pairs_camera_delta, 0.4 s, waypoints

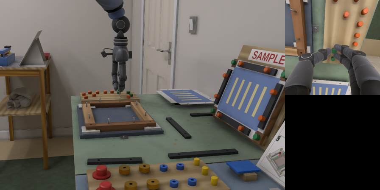R -98 -40 1327, -3 97 23, -29 -22 93, 5, tips 0 -14 177, 15 13 178, -15 14 178. Base. Camera 339, 3 -97 -23

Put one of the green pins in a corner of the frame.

position x=-44 y=+2 z=-51 rotation rx=+0.9 ry=-23.8 rz=-5.6 grip=-5 thumb thumb_x=+0 thumb_y=+3 thumb_z=-1 index index_x=+0 index_y=-2 index_z=-1 middle middle_x=+0 middle_y=-3 middle_z=-1 | base forward=+0 left=+0 turn_left=+0.0
